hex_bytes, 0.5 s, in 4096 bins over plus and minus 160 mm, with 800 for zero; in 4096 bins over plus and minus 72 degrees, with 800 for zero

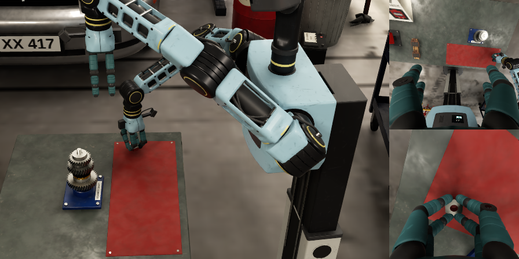R -177 1250 1602, 0 100 0, 54 0 -84, 4, tips 20 -10 129, 19 11 130, -19 7 128, -19 -8 129. L -199 721 1191, 0 100 0, -16 0 99, 112, tips 19 66 131, 19 -66 131, -19 -66 131, -19 66 131. Base. Camera 1278, 2 59 81, 100 -3 0

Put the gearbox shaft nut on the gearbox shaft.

5BE90546A7FF7FE72FFFF8008008008008008008008008008008008007FC7FF7FE800800800000800800800800800800800800800800800800800800800
